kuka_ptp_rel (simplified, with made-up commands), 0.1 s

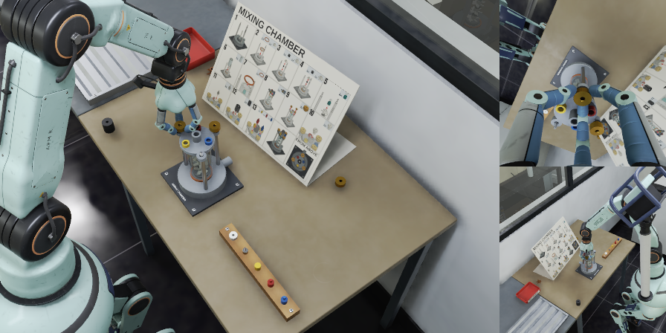R joints -22 12 118 -6 41 21, 359 151 187, -1 0 -100, 100 9 -1, 21, tips 0 -19 146, 16 10 146, -16 9 147. Torso joints 219. Base. Camera -9 -684 1235, 33 49 -81, 82 -57 -1

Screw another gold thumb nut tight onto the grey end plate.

PTP_REL {A1 0.08, A2 -0.04, A3 0.06, A4 0.06, A5 -0.06, A6 12.11}
GRIP(6.4)
SET_index({index_x 0.2, index_y -0.8, index_z -1.0})
